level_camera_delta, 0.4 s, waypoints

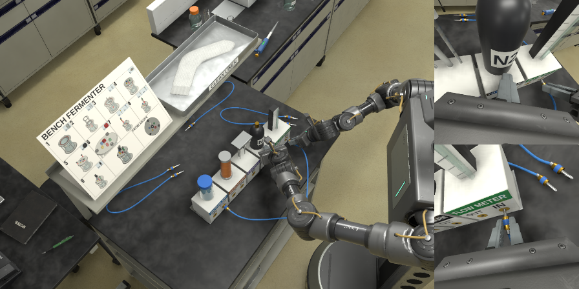R 234 1600 1081, -57 77 28, 64 20 74, 13. L 107 1529 1002, -25 61 75, 95 0 32, 0. Base. Camera 1659, -6 83 56, 100 7 0

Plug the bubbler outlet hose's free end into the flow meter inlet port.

R476501522500501501487 L498516499496500499500 B500500500
